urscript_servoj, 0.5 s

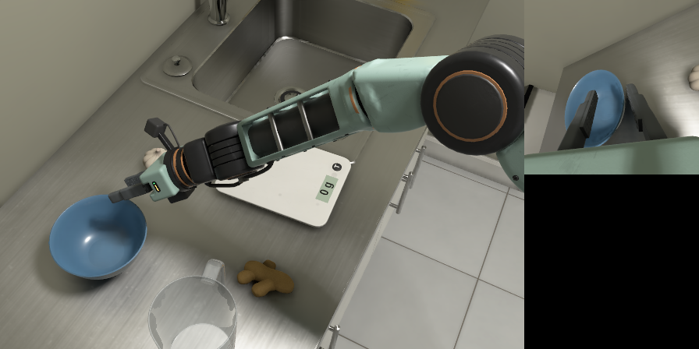R joints -25 70 21 69 101 17 68, 643 587 100, 31 79 -53, 75 -54 -37, 42. Torso joints 268. Camera 39 526 875, 58 -18 -79, -29 -96 0
servoj([-0.4415, 1.2247, 0.3678, 1.1975, 1.7561, 0.3010, 1.1818])
rq_move(121)
set_torso([0.268])

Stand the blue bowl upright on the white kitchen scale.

servoj([-0.4743, 1.3104, 0.3546, 1.0825, 1.6805, 0.3010, 1.2617])
